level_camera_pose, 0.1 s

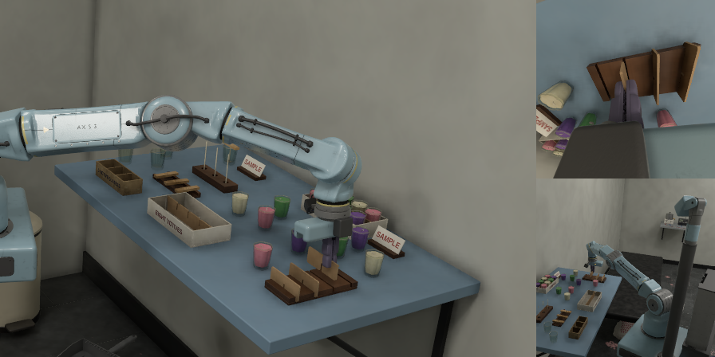R 202 741 1563, 8 99 -11, -81 0 -58, 2. Base. Camera 806, 4 35 94, 99 -11 0
R550685641508599489419500442002 B500500500

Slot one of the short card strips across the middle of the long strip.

R547678644508599490424500436000
